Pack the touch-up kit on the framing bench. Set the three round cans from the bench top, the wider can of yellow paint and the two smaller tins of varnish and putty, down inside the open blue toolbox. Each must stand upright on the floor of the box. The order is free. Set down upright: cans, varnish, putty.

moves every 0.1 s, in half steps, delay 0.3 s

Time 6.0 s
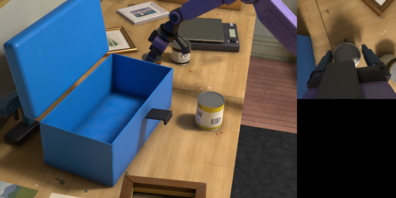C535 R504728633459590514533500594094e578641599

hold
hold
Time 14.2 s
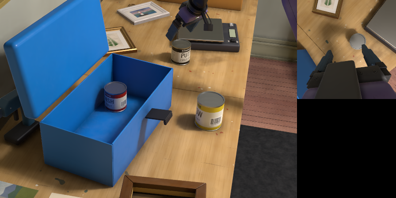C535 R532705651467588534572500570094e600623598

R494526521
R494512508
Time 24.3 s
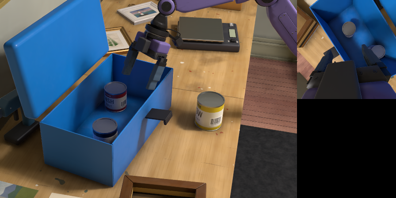C535 R502690547466589470434500575094e587625569

R598526527504526493500
R598530527504528493500
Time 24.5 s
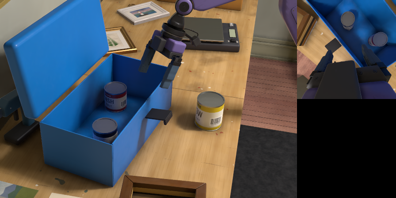C535 R513691551465590475443501582094e597619571

R597534529504528493500
R593538530505524494500
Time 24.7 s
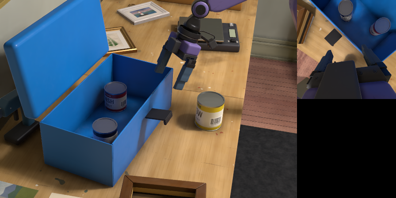C535 R524694554464591479452501588094e606616572

R587542530505522494500
R570544525503516495500
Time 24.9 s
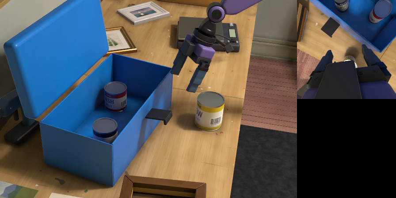C535 R535697557464592485462501592094e614613573

R553542517501508496500
R535532510
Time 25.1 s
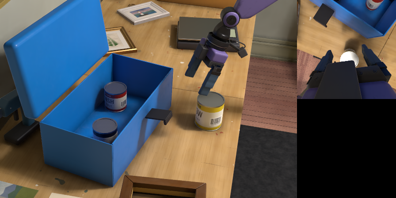C535 R544702560465593489470500595094e620612574

R518522505500500500500
R507510502
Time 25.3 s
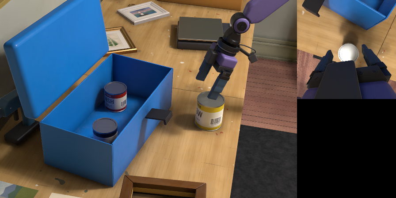C535 R550707562465593491473500596094e622611574

R502502501
R500500500
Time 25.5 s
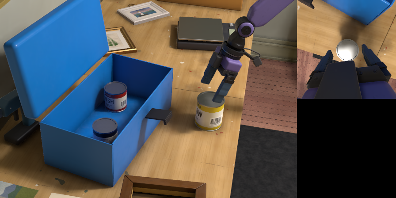C535 R553709563465593491473500596094e623611574

R500500500
R500502500
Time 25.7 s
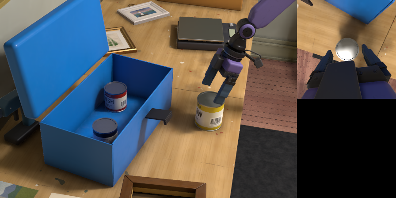C535 R553710563465593491473500596094e623611574

R498516501
R494530500
R494538500
R495538497
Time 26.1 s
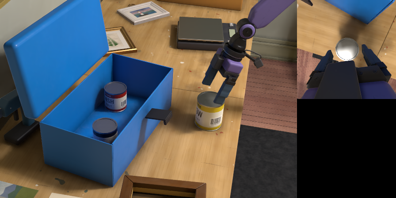C535 R553710563465593491473500596094e621612574

R496532499
R496524499
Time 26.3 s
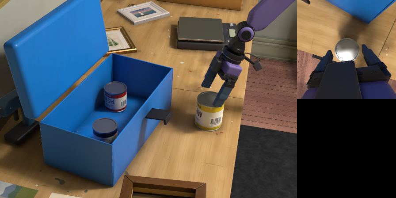C535 R552714563465593491473500596094e617613574

R498520499
R498522499
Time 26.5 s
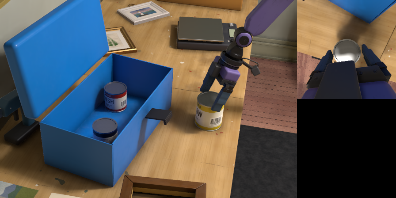C535 R552718563465593491473500596094e614614573

R496522499
R496520499
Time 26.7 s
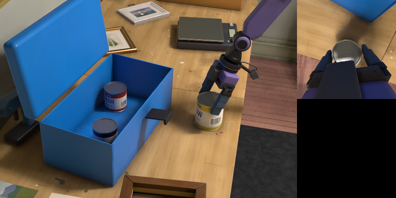C535 R551721563465593491473500596094e612615573

hold
R500502500
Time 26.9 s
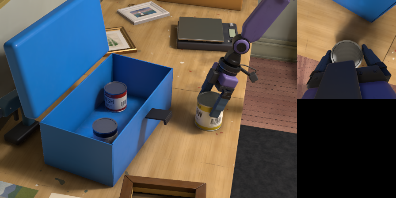C535 R551723562466593491473500596094e609616573

hold
R500500500500500500460
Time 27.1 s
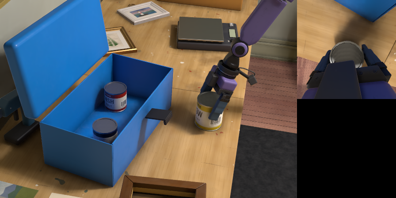C535 R550725563466593491473500596094e608616573

R500500500500500500460
R500500500500500500460
hold
R500500500500500500490
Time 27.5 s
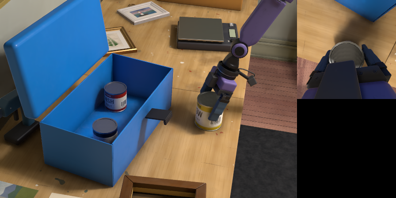C535 R550725562465593491473500596094e608616573

R500500500500500500490
R500500500500500500490
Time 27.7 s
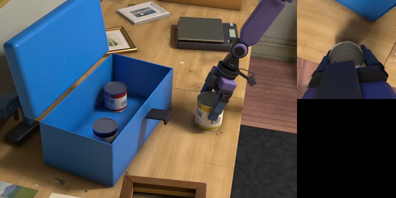C535 R550725562465593491473500596087e608616573

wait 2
R495478497
R491450497
R482420497
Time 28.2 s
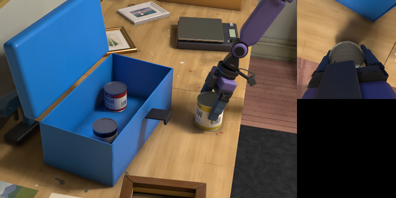C535 R550725562466593491473500596087e608616573

R475396495
R466390492
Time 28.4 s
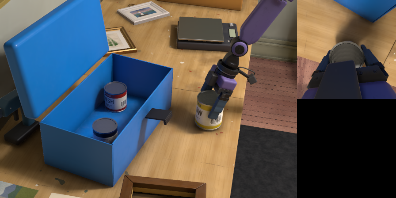C535 R550720562466594491473500596087e611614573

R455396491500496500500
R442404488500490500500
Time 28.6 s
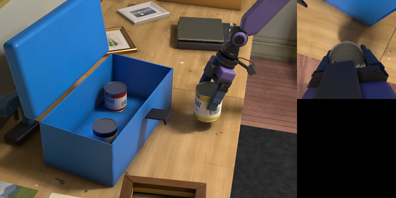C535 R547710561466594491473500596087e617612573

R433410487499484502500
R425420487499480502500
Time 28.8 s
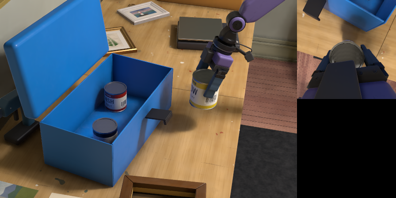C535 R542698560467594491472500596087e620611572

R414430486501480502500
R404444486501480502500
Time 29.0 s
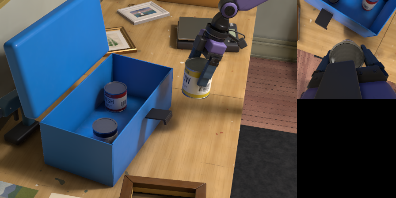C535 R535688559467594488466500594087e617612572

R398460487499478502500
R392482489499478502500e396548494
